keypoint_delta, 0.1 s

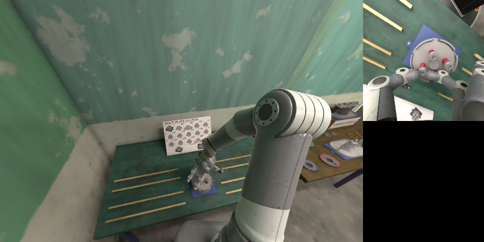R 151 768 420, 0 100 0, -76 0 -65, 14, tips 0 -21 157, 30 121 160, 0 16 159, -30 120 161. Base. Camera 864, 0 63 78, 100 0 0

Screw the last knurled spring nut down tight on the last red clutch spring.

R500500501494500482506500517t500504499i500498502m500494498r500494505 B500500500
